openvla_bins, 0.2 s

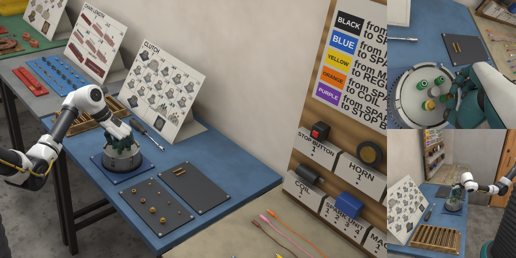R -261 66 1458, -15 81 57, 98 20 -2, 1, tips 17 35 106, 20 57 107, 7 45 62, -10 43 56, -22 41 51. Base. Camera 1852, 7 -82 -57

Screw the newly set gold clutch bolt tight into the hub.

129 128 129 134 57 78 17 128 127 129 128 129 128 128 128 128 128 128 128 128 128 128 128 128 128
